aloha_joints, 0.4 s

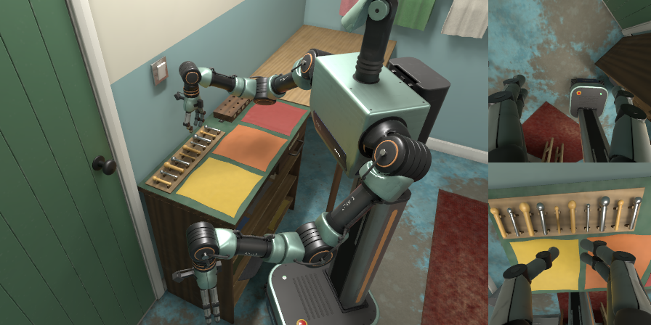R joints 21 45 98 47 -115 137, 477 -456 971, 1 0 -100, -66 -75 0, 31, tips 0 -25 145, 12 24 146, -12 24 146. L joints 28 0 88 0 -115 90, 545 237 894, 0 0 -100, 0 -100 0, 126, tips 0 75 145, 12 -74 147, -12 -74 147. Torso joints 741. Base. Camera 581 764 1828, -19 -73 -66, -97 24 1
[0.481, -0.001, 1.537, -0.002, -2.015, 1.570, 1.00, 0.000, 0.075, 0.145, 0.012, -0.074, 0.147, -0.012, -0.074, 0.147, 0.359, 0.779, 1.706, 0.814, -2.012, 2.396, 0.25, 0.000, -0.025, 0.145, 0.012, 0.024, 0.146, -0.012, 0.024, 0.146, 0.741, 0.000, 0.000, 0.000]

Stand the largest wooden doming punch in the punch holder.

[0.481, -0.001, 1.536, -0.002, -2.015, 1.571, 1.00, 0.000, 0.075, 0.145, 0.012, -0.074, 0.147, -0.012, -0.074, 0.147, 0.423, 0.668, 1.633, 0.677, -2.011, 2.338, 0.15, 0.000, -0.019, 0.144, 0.012, 0.019, 0.146, -0.012, 0.019, 0.146, 0.741, 0.000, 0.000, 0.000]
